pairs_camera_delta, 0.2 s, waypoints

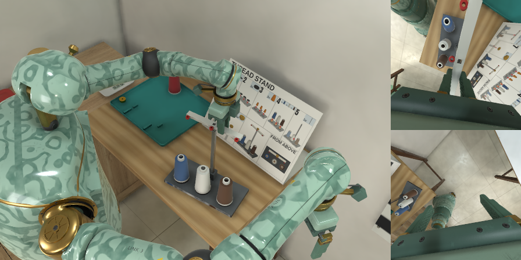R 237 217 907, -1 68 73, 29 70 -65, 110. L 87 -8 1296, 1 69 73, 54 -62 57, 19. Base. Camera 1236, 0 -68 -73

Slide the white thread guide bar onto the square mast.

R: position x=+0 y=+0 z=+0 | L: position x=+0 y=+2 z=+3 grip=-19
